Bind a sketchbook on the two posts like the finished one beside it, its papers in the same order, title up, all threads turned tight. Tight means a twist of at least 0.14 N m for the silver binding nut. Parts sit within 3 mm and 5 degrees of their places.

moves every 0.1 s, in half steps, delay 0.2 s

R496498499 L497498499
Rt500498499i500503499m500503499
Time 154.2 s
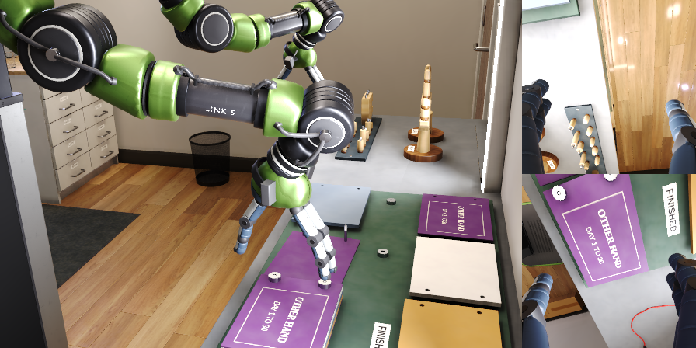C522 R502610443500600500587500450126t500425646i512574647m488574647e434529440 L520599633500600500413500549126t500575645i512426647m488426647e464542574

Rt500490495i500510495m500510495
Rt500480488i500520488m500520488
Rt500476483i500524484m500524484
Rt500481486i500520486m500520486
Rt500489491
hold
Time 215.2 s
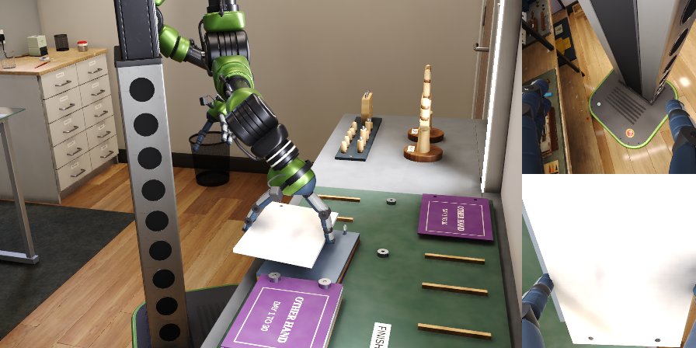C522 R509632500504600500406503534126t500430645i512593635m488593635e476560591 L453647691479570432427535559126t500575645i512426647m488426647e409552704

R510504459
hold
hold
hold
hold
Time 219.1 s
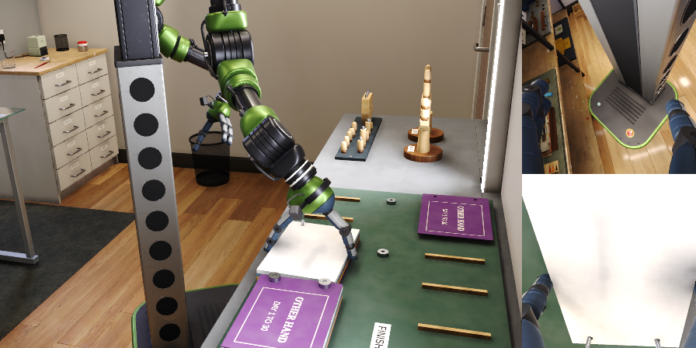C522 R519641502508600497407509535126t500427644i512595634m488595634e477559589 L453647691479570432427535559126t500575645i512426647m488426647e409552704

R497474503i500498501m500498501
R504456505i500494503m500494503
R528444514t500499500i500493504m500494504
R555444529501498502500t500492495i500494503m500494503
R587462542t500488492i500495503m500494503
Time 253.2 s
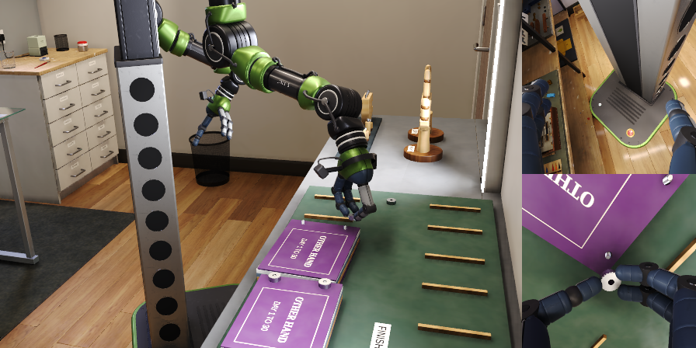C522 R540634523500600500462500593013t500485630i512515630m488515630e477556600 L453643691479570432427535559126t500575645i512426647m488426647e409547704

hold
hold
R498500501
hold
R498500501
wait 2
R489500497500492500500t500503498i500497499m500497499
R479502494500484500500t500504498
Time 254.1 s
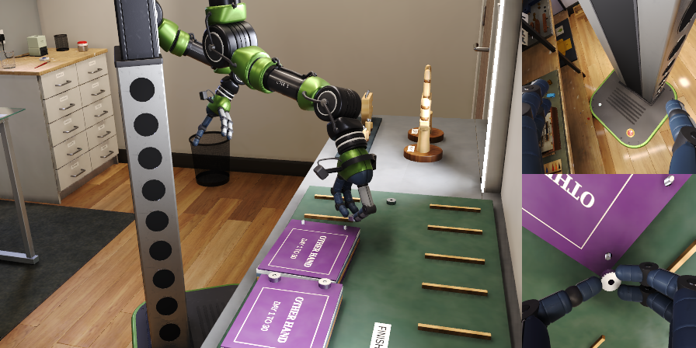C522 R540635523500600500462500593013t500485630i512515630m488515630e477556600 L453643691479570432427535559126t500575645i512426647m488426647e409547704

R474502491500476500500
R474502491500476500500i500496499
R481504493500482500500i500496498
R489506497
R497508499
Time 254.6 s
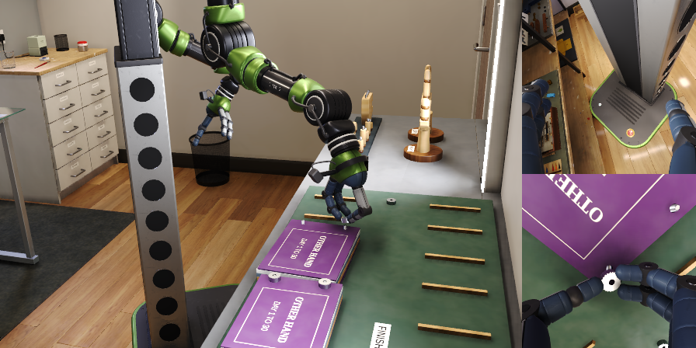C522 R536635521500600500450500587012t500486629i512515631m488516630e476556601 L453643691479570432427535559126t500575645i512426647m488426647e409547704

R498508501
R500508500
R498508501
R500506500
R499506503500506500500
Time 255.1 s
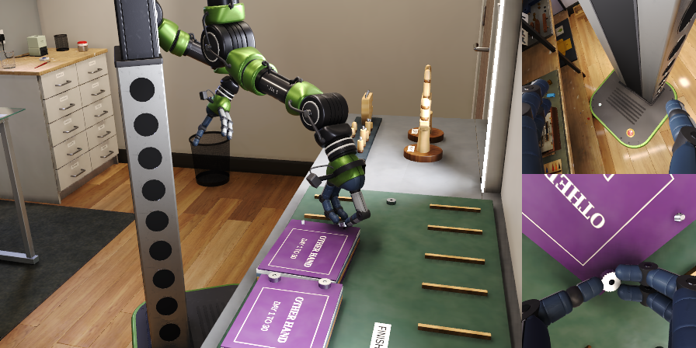C522 R535637521500600500448500586012t500486629i512515631m488516630e476556601 L453643691479570432427535559126t500575645i512426647m488426647e409547704

R499504503501532502500
R498502501501562502500
R498502501500588500500
R498502501498608501500
R498502501498620501500
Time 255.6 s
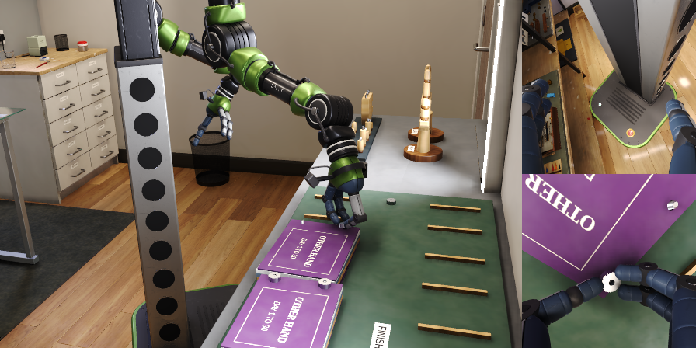C522 R535638521499600501468499595012t500486629i512515631m488515630e477556600 L453643691479570432427535559126t500575645i512426647m488426647e409547704

R497500499498630501500
R498500501498634501500
R496500501499636503500
R496502501499636503500
R496502501501636502500
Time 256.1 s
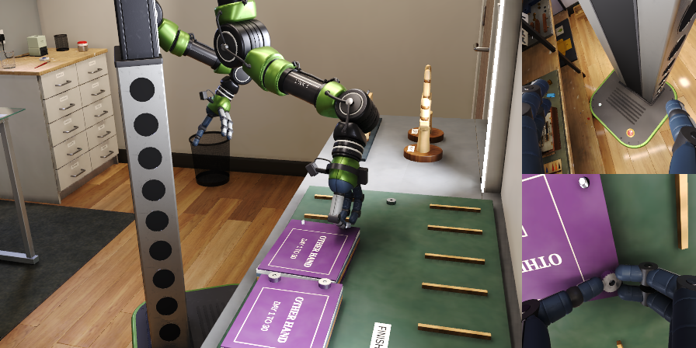C522 R535638521501600500555499583012t500486628i512515631m488516630e485555593 L453643691479570432427535559126t500575645i512426647m488426647e409547704

R496500501501636502500
R496500501503636501500t500501500m500496498
R497500503503636501500
R497500503503636501500
R497500503503636501500
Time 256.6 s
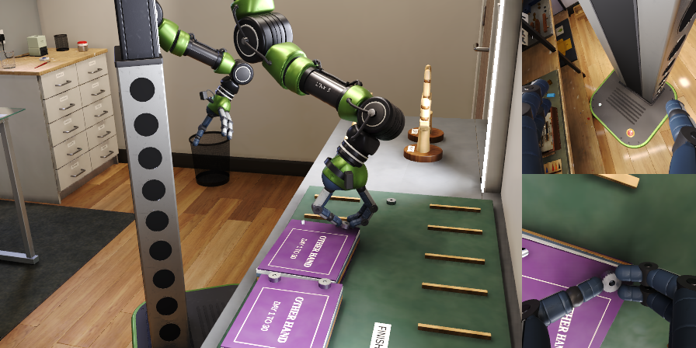C522 R535638521501600499600499497012t500486629i512515630m488516630e497550580 L453643691479570432427535559126t500575645i512426647m488426647e409547704

R497500503503636501500
R497500503503636501500
R497500503503636501500
R499500503502636499500
R499500504502636499500
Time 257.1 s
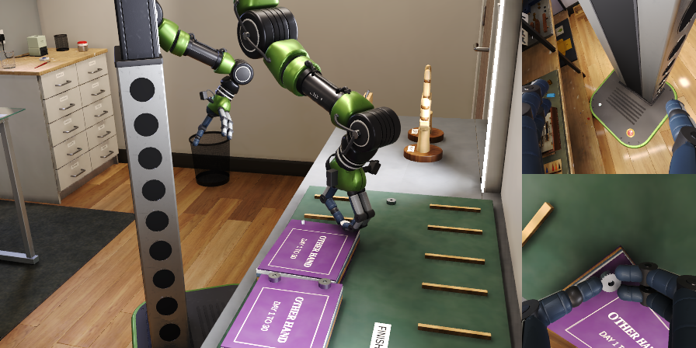C522 R536638521500600499551499414013t500485629i512514630m488515630e499546570 L453643691479570432427535559126t500575645i512426647m488426647e409547704

R499500504501636497500
R499500503501636497500
R499500503499636498500
R501500502499636498500
R501500502499636498500
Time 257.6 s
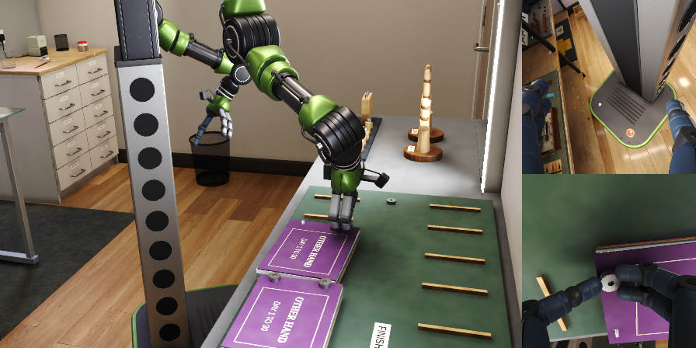C522 R536638521499600500454499411013t500485629i512514630m488515630e490550574 L453643691479570432427535559126t500575645i512426647m488426647e409547704

R499500503499636498500
R499502503499636498500
R499502503499636498500
R498502501497634499500
R498500501497622499500
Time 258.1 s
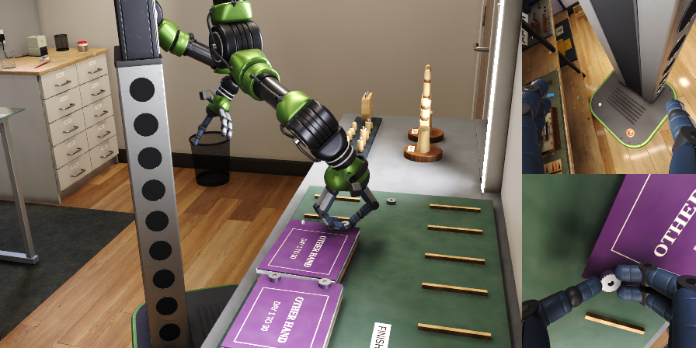C522 R536638521498600501400499491013t500485629i512514630m488515630e481555590 L453643691479570432427535559126t500575645i512426647m488426647e409547704

R500500500497612499500
R500500500497588499500
R502500499497554497500
R500500500497524499500t500504498m500498499
hold
